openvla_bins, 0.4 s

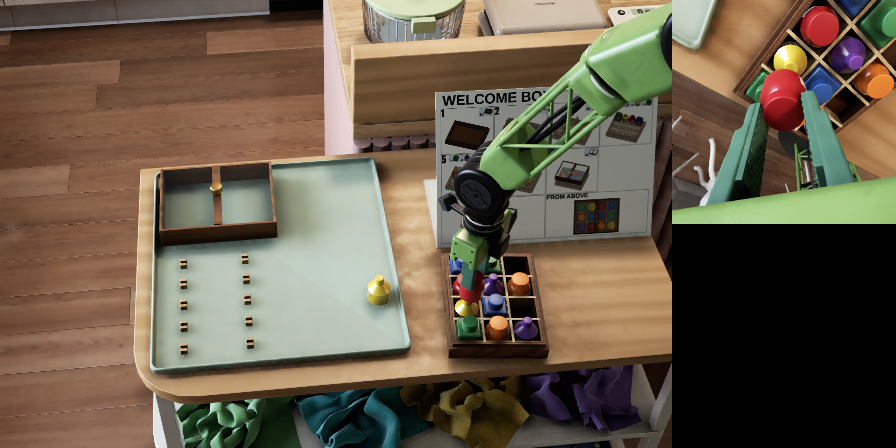R 235 95 1719, -1 69 72, 59 -58 56, 30. Base. Camera 1436, 0 -69 -72

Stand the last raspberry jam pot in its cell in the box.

191 127 140 128 128 128 2 128 128 128
